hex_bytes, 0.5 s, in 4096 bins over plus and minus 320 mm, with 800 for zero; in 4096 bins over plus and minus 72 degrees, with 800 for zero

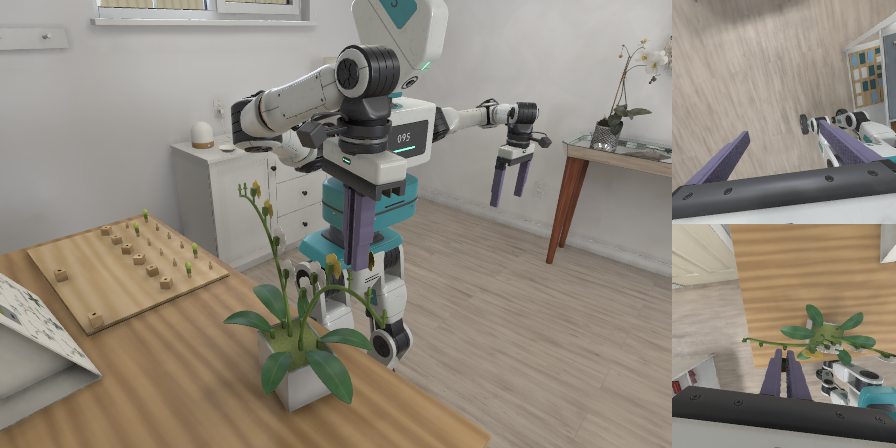R 36 317 548, -1 100 0, -52 -1 85, 9. L 542 496 1251, 0 100 0, -76 0 -64, 128. Base. Camera 713, 1 43 90, 100 -2 0

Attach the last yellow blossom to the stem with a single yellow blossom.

84E802810800800800FFF800800800800800800000800800800
